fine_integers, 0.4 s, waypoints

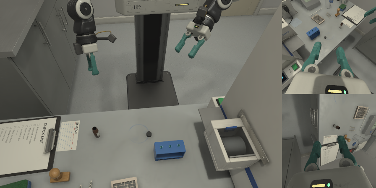R 458 -296 215, 45 4 -89, 82 38 43, 44. L 471 24 280, 56 -61 -56, -79 -59 -15, 40. Camera 941 -167 666, -61 5 -79, 9 100 -1
45843,-29636,21513,15170,22932,4135,4400,47090,2435,28010,22201,-12296,12837,4000

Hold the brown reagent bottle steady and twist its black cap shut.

46633,-29453,21189,18995,18599,7292,4400,50764,-804,26316,23850,-10596,12608,4000
